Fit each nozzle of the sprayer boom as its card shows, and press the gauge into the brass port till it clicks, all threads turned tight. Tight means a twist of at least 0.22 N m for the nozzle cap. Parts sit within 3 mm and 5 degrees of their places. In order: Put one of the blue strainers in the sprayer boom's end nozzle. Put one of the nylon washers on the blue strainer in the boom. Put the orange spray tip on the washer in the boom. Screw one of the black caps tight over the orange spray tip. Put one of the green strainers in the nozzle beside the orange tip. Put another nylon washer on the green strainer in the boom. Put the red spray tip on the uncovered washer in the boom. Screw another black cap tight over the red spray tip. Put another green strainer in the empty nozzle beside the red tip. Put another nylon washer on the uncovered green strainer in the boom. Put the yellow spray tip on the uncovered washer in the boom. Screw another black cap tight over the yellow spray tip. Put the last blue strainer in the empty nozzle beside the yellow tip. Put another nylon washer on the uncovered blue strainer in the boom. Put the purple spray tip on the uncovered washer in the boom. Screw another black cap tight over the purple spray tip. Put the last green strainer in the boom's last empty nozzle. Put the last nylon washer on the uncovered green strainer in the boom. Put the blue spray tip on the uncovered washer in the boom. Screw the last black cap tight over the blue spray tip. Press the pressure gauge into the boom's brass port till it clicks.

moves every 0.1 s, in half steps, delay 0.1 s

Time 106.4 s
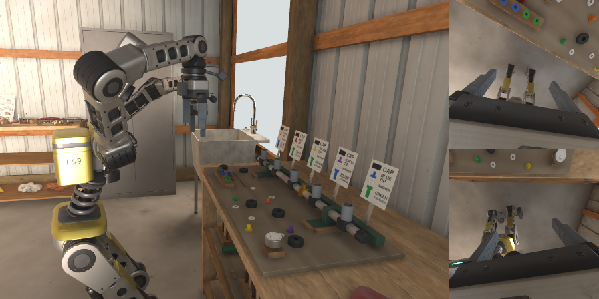C513 R477532465500600500546500411110e433498412 L471556557500600500546500411110e416512603

hold
R500496500 L500496500
R500484500e500484500 L500484500e500484500
R500466500e500466500 L500466500e500466500
R500454500e500456500 L500452500e500456500
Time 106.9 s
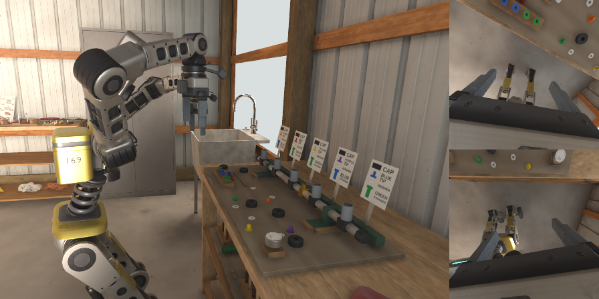C513 R477528465500600500546500411110e433494412 L471552557500600500546500411110e416508603

R500448500e500454503 L500448500e499454498
R500452500e500456503 L500452500e499456498
R500458500e500460500 L500460500e500458500
R500462500e500460500 L500462500e500460500
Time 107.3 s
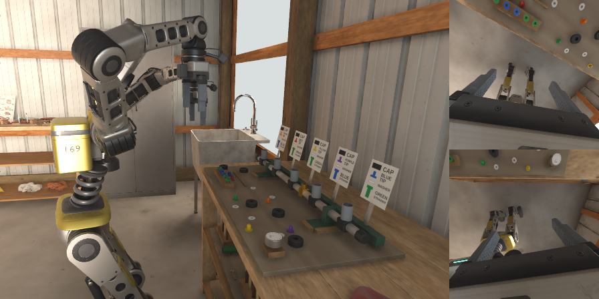C513 R477518465500600500546500411110e433485412 L471541557500600500546500411110e416499603

R500460500e500460500 L500460500e500460500
R500460500e500460500 L500460500e500460500
R500464500e500462497 L500464500e501462502
R500478500e501466494 L500476500e502468503
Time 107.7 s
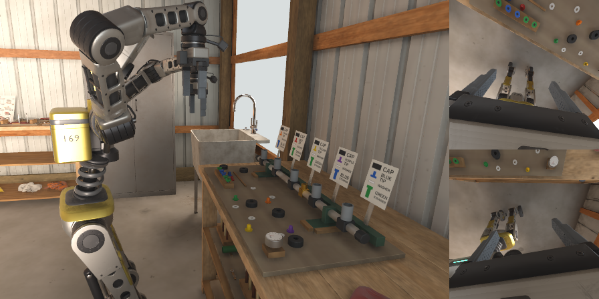C513 R477509465500600500546500411110e433476412 L471533557500600500546500411110e416490603

L500492500
hold
hold
hold
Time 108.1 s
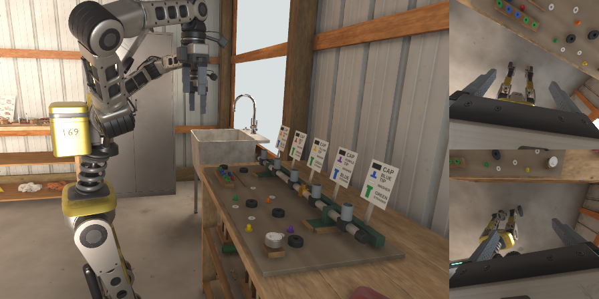C513 R477508465500600500546500411110e433474412 L471532557500600500546500411110e416488603

hold
L488494514503498493500
L472492532506496488500
L451492555508496487500
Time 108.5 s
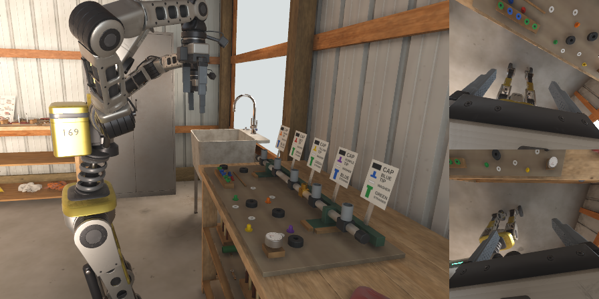C513 R477508465500600500546500411110e433474412 L468531561504600502547500412110e412487607

L437496570508498487500
L431502579507496485500e405508563
L426506579508496487500
L425506581508496487500
